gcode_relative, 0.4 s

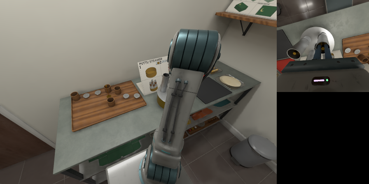R 413 -328 1081, 0 0 -100, 13 99 0, 11. Base. Head -23 44. Camera -1 118 1545, 66 -28 -70, -39 -92 0

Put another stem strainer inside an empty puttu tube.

G91 G1 X0.1 Y0.0 Z-5.1 A0.0 B0.0 C0.0 S0.1
